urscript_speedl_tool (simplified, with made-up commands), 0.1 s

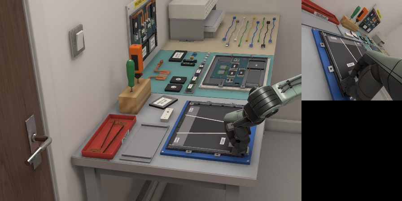R 235 744 1247, 7 99 12, -32 -9 94, 0, tips 22 46 129, 25 65 131, 8 53 81, -13 50 72. Base. Camera 753, -2 42 91, 100 5 0

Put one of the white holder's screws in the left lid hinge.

speedl(in_tool([0.002, -0.001, 0.011, 0.00, 0.00, 0.00]), a=5)
rq_move(255)
set_thumb([0.000, 0.000, 0.000])
set_index([0.000, 0.000, 0.000])
set_middle([0.000, 0.000, 0.000])
set_ring([0.000, 0.000, 0.000])
set_base([0.000, 0.000, 0.00])
